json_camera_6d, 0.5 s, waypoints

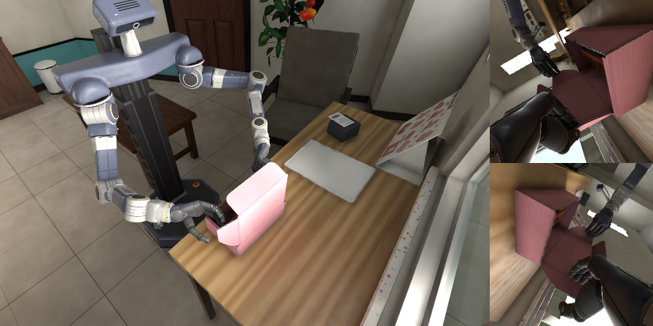R -94 205 753, 74 59 -32, 65 -54 53, 50, tips 15 15 124, 21 79 126, 4 79 125, -12 80 122, -27 81 109. L 109 55 897, 66 65 -39, 74 -48 46, 0, tips 16 -32 123, 20 -44 123, 4 -45 124, -12 -46 121, -27 -49 109. Base. Camera 1621, -2 -71 -70
{"right": {"position": [-0.094, 0.205, 0.753], "rotation": [-0.140, 0.601, 0.787, 0.655, -0.540, 0.529], "gripper": 0.050, "thumb": [0.015, 0.015, 0.124], "index": [0.021, 0.079, 0.126], "middle": [0.004, 0.079, 0.125], "ring": [-0.012, 0.080, 0.122], "little": [-0.027, 0.081, 0.109]}, "left": {"position": [0.109, 0.055, 0.897], "rotation": [-0.111, 0.593, 0.798, 0.745, -0.482, 0.461], "gripper": 0.000, "thumb": [0.016, -0.032, 0.123], "index": [0.020, -0.044, 0.123], "middle": [0.004, -0.045, 0.124], "ring": [-0.012, -0.046, 0.121], "little": [-0.027, -0.049, 0.109]}, "base": [0.000, 0.000, 0.000]}

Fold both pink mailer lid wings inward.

{"right": {"position": [-0.051, 0.203, 0.753], "rotation": [-0.131, 0.599, 0.790, 0.683, -0.523, 0.509], "gripper": 0.050, "thumb": [0.015, 0.014, 0.124], "index": [0.021, 0.079, 0.126], "middle": [0.004, 0.079, 0.126], "ring": [-0.012, 0.080, 0.122], "little": [-0.028, 0.081, 0.109]}, "left": {"position": [0.110, 0.056, 0.898], "rotation": [-0.115, 0.593, 0.797, 0.743, -0.482, 0.465], "gripper": 0.000, "thumb": [0.019, -0.065, 0.108], "index": [0.018, -0.025, 0.113], "middle": [0.005, -0.034, 0.117], "ring": [-0.012, -0.045, 0.121], "little": [-0.027, -0.049, 0.109]}, "base": [0.000, 0.000, 0.000]}
